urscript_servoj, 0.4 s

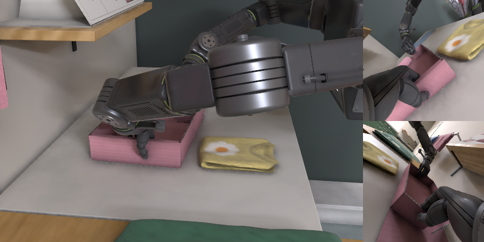R joints 94 66 -113 112 124 -23 -48, 481 -158 43, 13 28 -95, 40 86 30, 0, tips 12 31 104, 18 43 106, 3 44 106, -11 45 102, -23 40 92. L joints 94 43 -113 86 -36 50 101, 520 119 28, -1 -16 -99, 7 98 -16, 5, tips 13 -34 102, 17 -51 104, 3 -52 103, -11 -52 101, -23 -53 91. Torso joints 618. Base. Camera 326 925 429, 13 -92 -37, -99 -14 -1
servoj([1.6407, 1.1457, -1.9670, 1.9605, 2.1578, -0.4055, -0.8305]) # right
rq_move(255) # right
set_thumb([0.012, 0.031, 0.104]) # right
set_index([0.018, 0.043, 0.106]) # right
set_middle([0.003, 0.044, 0.106]) # right
set_ring([-0.011, 0.045, 0.102]) # right
set_little([-0.023, 0.040, 0.092]) # right
servoj([1.6453, 0.7510, -1.9733, 1.4944, -0.6353, 0.8690, 1.7654]) # left
rq_move(240) # left
set_thumb([0.013, -0.034, 0.102]) # left
set_index([0.017, -0.051, 0.104]) # left
set_middle([0.003, -0.052, 0.103]) # left
set_ring([-0.011, -0.052, 0.101]) # left
set_little([-0.023, -0.053, 0.091]) # left
set_torso([0.618])
set_base([0.000, 0.000, 0.0000])

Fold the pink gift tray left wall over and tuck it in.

servoj([1.6354, 1.1481, -1.9643, 1.9630, 2.1621, -0.4002, -0.8361]) # right
set_thumb([0.017, 0.051, 0.096]) # right
set_index([0.017, 0.036, 0.103]) # right
set_middle([0.004, 0.041, 0.104]) # right
set_ring([-0.010, 0.040, 0.100]) # right
servoj([1.6578, 0.7507, -1.9761, 1.5109, -0.6384, 0.8615, 1.7853]) # left
rq_move(222) # left
set_thumb([0.013, -0.031, 0.101]) # left
set_index([0.017, -0.054, 0.104]) # left
set_middle([0.003, -0.055, 0.103]) # left
set_ring([-0.011, -0.055, 0.101]) # left
set_little([-0.023, -0.057, 0.091]) # left
